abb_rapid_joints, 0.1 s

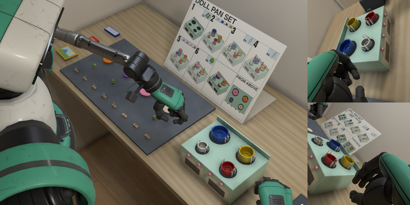R joints 23 22 -1 83 84 -74 -70, 538 -172 136, 21 46 -86, 36 79 50, 12, tips 15 33 124, 21 60 125, 4 61 125, -12 61 122, -28 63 109. L joints 30 63 -48 123 48 -49 17, 426 161 114, 3 -2 -100, -80 60 -4, 5, tips 17 -33 106, 18 -61 108, 6 -43 74, -10 -40 66, -21 -39 59. Torso joints 292. Base. Camera 99 -584 1029, 24 66 -71, 94 -34 0
T_ROB_R: MoveAbsJ [23.1,22.0,-1.4,82.6,83.7,-74.1,-70.0], vmax, fine, tool0;
T_ROB_R: g_MoveTo 12.2;
T_ROB_R: Set_thumb [14.8,33.1,124.2];
T_ROB_R: Set_index [21.0,59.9,125.4];
T_ROB_R: Set_middle [4.0,60.7,125.3];
T_ROB_R: Set_ring [-12.5,61.3,121.8];
T_ROB_R: Set_little [-27.6,62.7,109.4];
T_ROB_L: MoveAbsJ [29.8,63.5,-48.0,122.7,48.3,-49.5,17.3], vmax, fine, tool0;
T_ROB_L: g_MoveTo 4.9;
T_ROB_L: Set_thumb [17.3,-32.5,106.4];
T_ROB_L: Set_index [18.4,-61.5,108.4];
T_ROB_L: Set_middle [6.1,-43.3,74.1];
T_ROB_L: Set_ring [-9.8,-40.1,66.4];
T_ROB_L: Set_little [-21.1,-39.0,59.4];
Set_torso [291.7];
Set_base [0.0,0.0,0.0];

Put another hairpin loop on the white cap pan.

T_ROB_R: Set_thumb [14.6,32.8,123.8];
T_ROB_R: Set_index [21.0,59.8,125.0];
T_ROB_R: Set_middle [4.0,60.8,125.3];
T_ROB_R: Set_ring [-12.5,61.2,121.9];
T_ROB_R: Set_little [-27.6,63.2,109.4];
T_ROB_L: MoveAbsJ [22.1,70.7,-45.3,127.2,39.8,-46.0,30.7], vmax, fine, tool0;
T_ROB_L: g_MoveTo 5.4;
T_ROB_L: Set_middle [6.1,-43.2,74.1];
T_ROB_L: Set_ring [-9.9,-40.6,66.5];
T_ROB_L: Set_little [-20.8,-38.9,59.4];
